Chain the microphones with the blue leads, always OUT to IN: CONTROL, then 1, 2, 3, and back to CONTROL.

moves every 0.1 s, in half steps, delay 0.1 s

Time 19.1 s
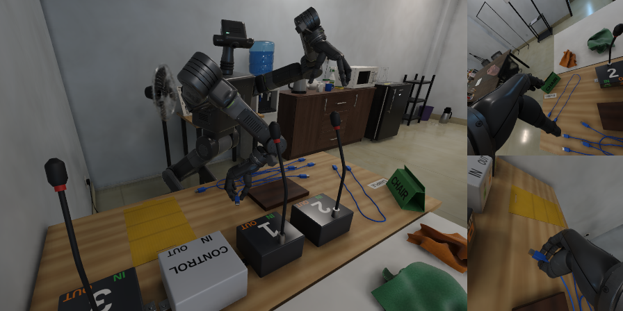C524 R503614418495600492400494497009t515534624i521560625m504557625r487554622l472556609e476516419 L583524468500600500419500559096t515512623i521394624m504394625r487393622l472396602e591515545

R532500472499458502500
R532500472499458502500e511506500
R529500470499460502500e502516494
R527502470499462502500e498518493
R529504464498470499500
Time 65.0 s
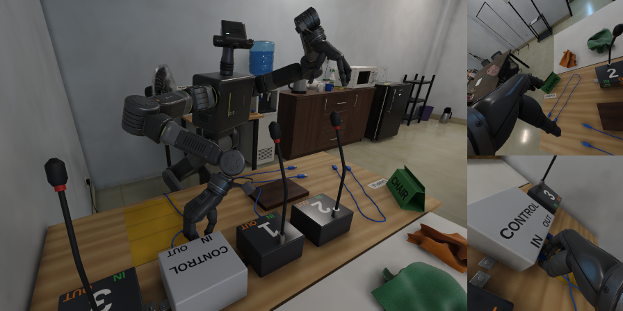C524 R477616371499600491415494447007t515537623i520561626m503557626r487553622l472553609e432542418 L583524467500600500419500559096t515512623i521394624m504394625r487393622l472396602e591515545

hold
hold
hold
hold
hold
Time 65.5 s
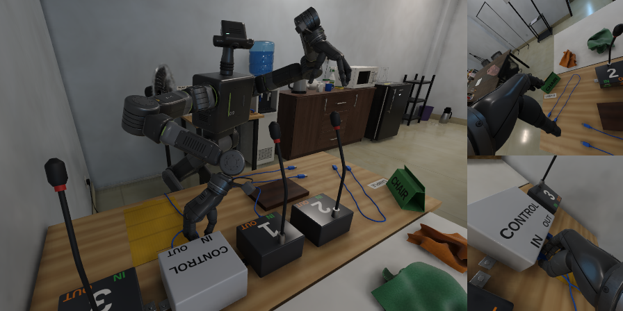C524 R477616371499600491415494447007t515537623i520561626m503557626r487553622l472553609e432542418 L583524467500600500419500559096t515512623i521394624m504394625r487393622l472396602e591515545

hold
hold
hold
hold
hold
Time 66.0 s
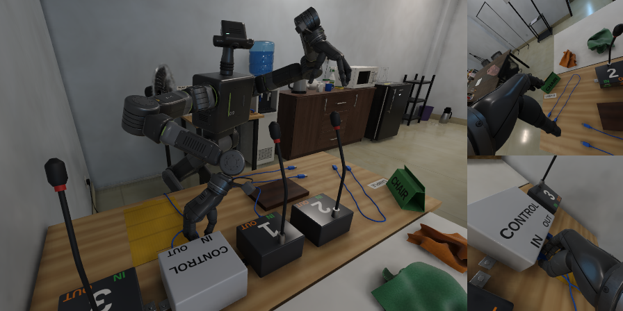C524 R477616371499600491415494447007t515537623i520561626m503557626r487553622l472553609e432542418 L583524467500600500419500559096t515512623i521394624m504394625r487393622l472396602e591515545

hold
hold
hold
hold
hold
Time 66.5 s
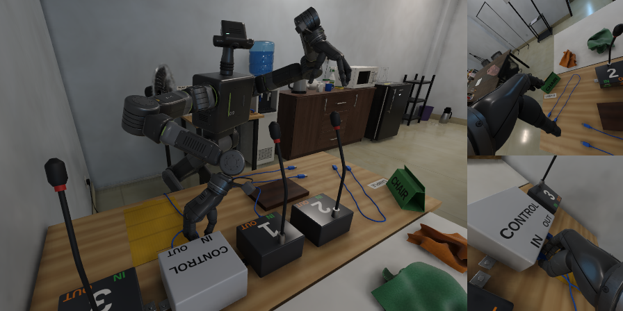C524 R477616371499600491415494447007t515537623i520561626m503557626r487553622l472553609e432542418 L583524467500600500419500559096t515512623i521394624m504394625r487393622l472396602e591515545

hold
hold
hold
hold
hold
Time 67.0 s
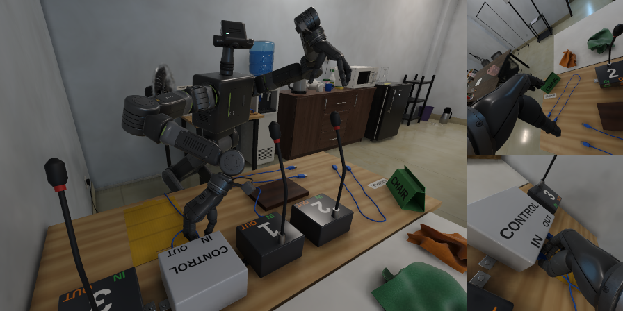C524 R477616371499600491415494447007t515537623i520561626m503557626r487553622l472553609e432542418 L583524467500600500419500559096t515512623i521394624m504394625r487393622l472396602e591515545

hold
hold
hold
hold
hold
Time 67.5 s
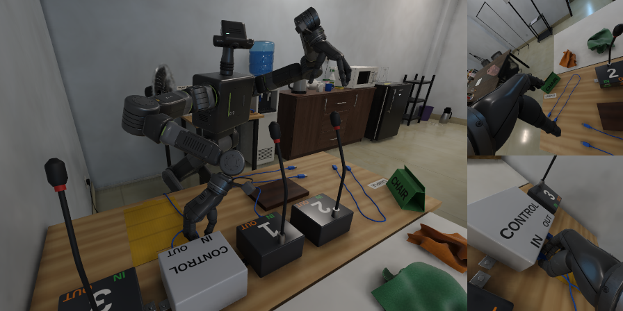C524 R477616371499600491415494447007t515537623i520561626m503557626r487553622l472553609e432542418 L583524467500600500419500559096t515512623i521394624m504394625r487393622l472396602e591515545

hold
hold
hold
hold
hold
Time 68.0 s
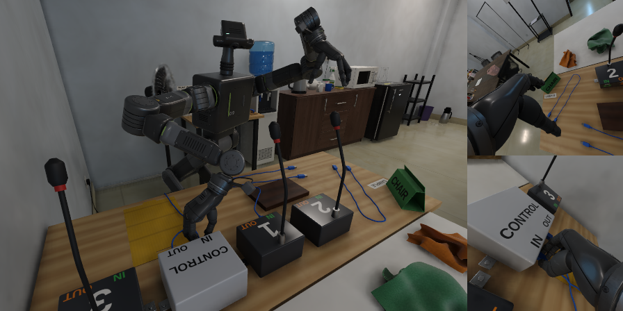C524 R477616371499600491415494447007t515537623i520561626m503557626r487553622l472553609e432542418 L583524467500600500419500559096t515512623i521394624m504394625r487393622l472396602e591515545

hold
hold
hold
hold
hold
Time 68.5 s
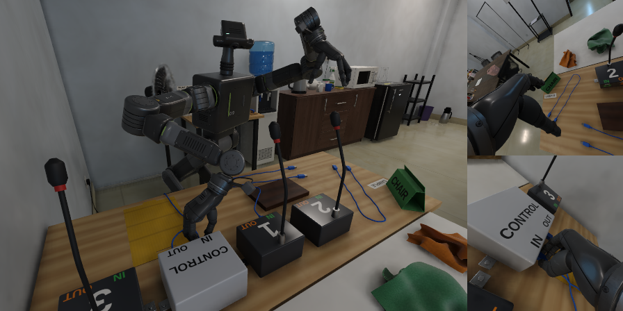C524 R477616371499600491415494447007t515537623i520561626m503557626r487553622l472553609e432542418 L583524467500600500419500559096t515512623i521394624m504394625r487393622l472396602e591515545

hold
hold
hold
hold
hold
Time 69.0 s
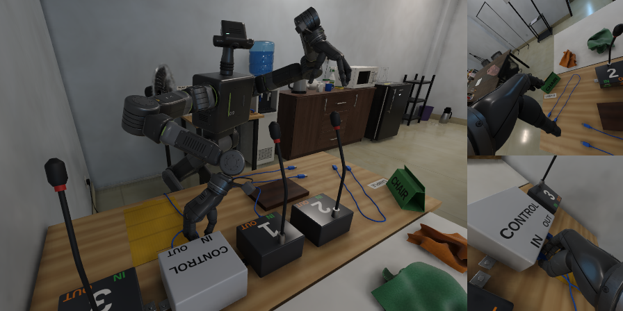C524 R477616371499600491415494447007t515537623i520561626m503557626r487553622l472553609e432542418 L583524467500600500419500559096t515512623i521394624m504394625r487393622l472396602e591515545

hold
hold
hold
hold
hold
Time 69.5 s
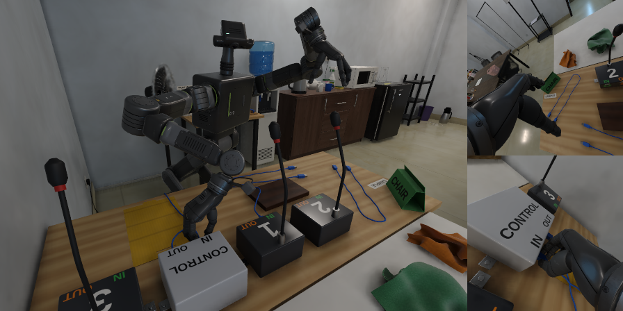C524 R477616371499600491415494447007t515537623i520561626m503557626r487553622l472553609e432542418 L583524467500600500419500559096t515512623i521394624m504394625r487393622l472396602e591515545

hold
hold
hold
hold
hold
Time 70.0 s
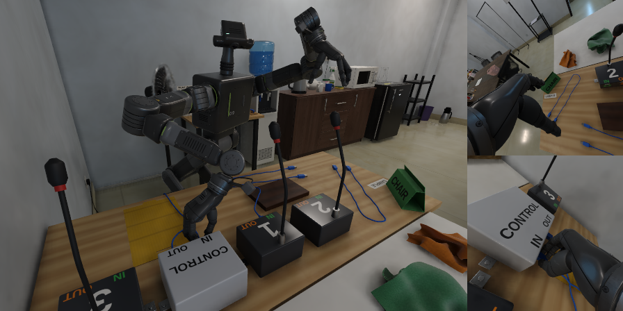C524 R477616371499600491415494447007t515537623i520561626m503557626r487553622l472553609e432542418 L583524467500600500419500559096t515512623i521394624m504394625r487393622l472396602e591515545

hold
hold
hold
hold
hold
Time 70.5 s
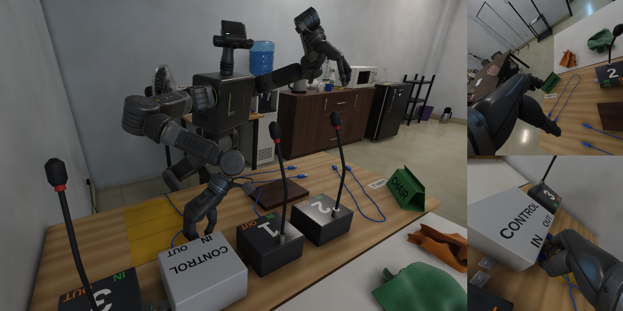C524 R477616371499600491415494447007t515537623i520561626m503557626r487553622l472553609e432542418 L583524467500600500419500559096t515512623i521394624m504394625r487393622l472396602e591515545

hold
hold
hold
hold
hold
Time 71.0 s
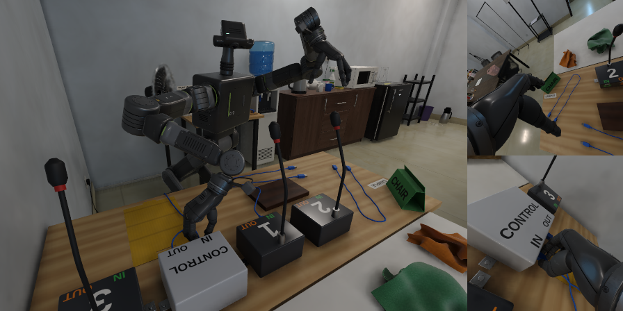C524 R477616371499600491415494447007t515537623i520561626m503557626r487553622l472553609e432542418 L583524467500600500419500559096t515512623i521394624m504394625r487393622l472396602e591515545

hold
hold
hold
hold
hold
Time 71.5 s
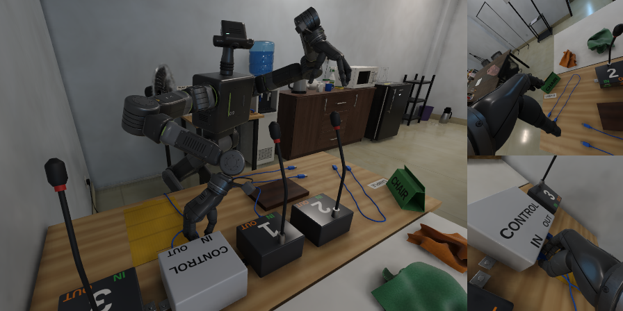C524 R477616371499600491415494447007t515537623i520561626m503557626r487553622l472553609e432542418 L583524467500600500419500559096t515512623i521394624m504394625r487393622l472396602e591515545

hold
hold
hold
hold
hold
